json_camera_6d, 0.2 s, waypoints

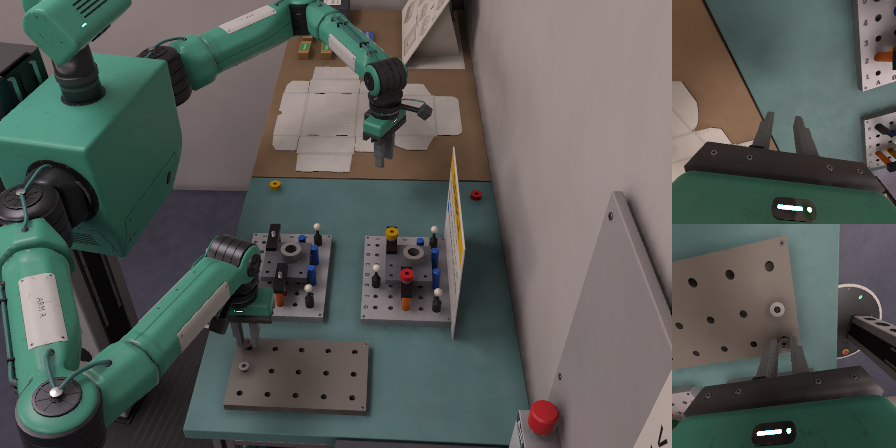R -164 215 1254, 3 75 66, -100 -2 7, 18. L 110 -152 1547, 3 75 66, -56 56 -61, 29. Camera 1886, -3 -75 -66
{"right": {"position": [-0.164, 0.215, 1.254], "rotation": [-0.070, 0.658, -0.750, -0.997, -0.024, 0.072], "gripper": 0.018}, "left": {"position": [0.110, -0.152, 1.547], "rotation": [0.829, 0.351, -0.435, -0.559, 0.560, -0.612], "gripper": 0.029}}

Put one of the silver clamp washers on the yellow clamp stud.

{"right": {"position": [-0.163, 0.188, 1.253], "rotation": [-0.070, 0.658, -0.750, -0.997, -0.024, 0.072], "gripper": 0.000}, "left": {"position": [0.110, -0.152, 1.547], "rotation": [0.829, 0.351, -0.436, -0.559, 0.560, -0.612], "gripper": 0.029}}
